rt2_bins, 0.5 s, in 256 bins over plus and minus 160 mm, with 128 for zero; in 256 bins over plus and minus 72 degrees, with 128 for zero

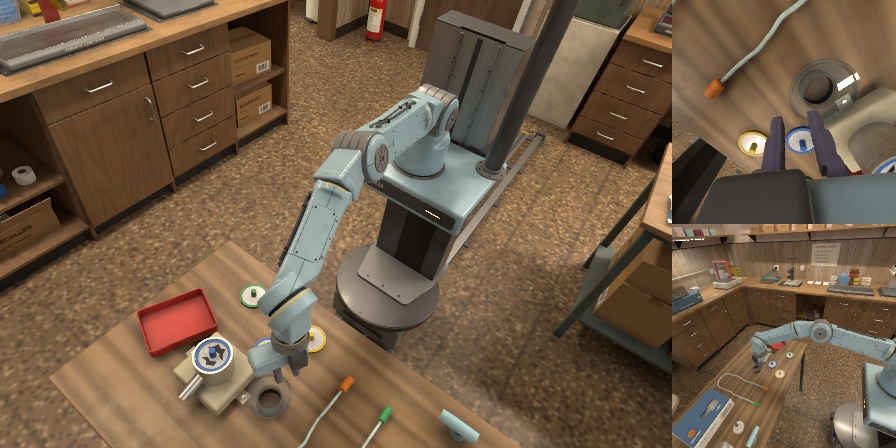R 777 143 895, 8 16 -98, 91 -42 1, 24. Base. Camera 1064 380 1706, -58 -37 -72, -61 79 9

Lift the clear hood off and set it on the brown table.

0 133 130 98 128 128 128 206 128 128 128
